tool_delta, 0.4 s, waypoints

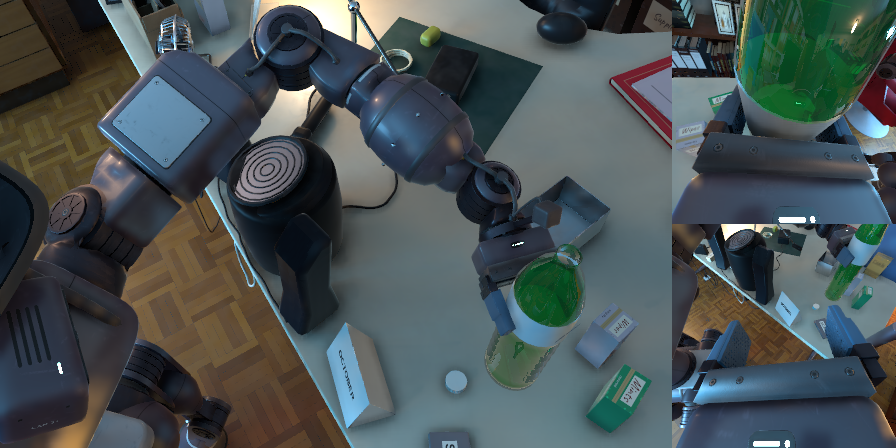R -172 596 57, 33 30 89, 93 -23 -27, 94. L 197 711 318, 26 21 -94, -96 -2 -27, 78. Camera 946, -7 83 55, 100 8 0

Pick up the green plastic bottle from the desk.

R500500500 L508495463497490458496
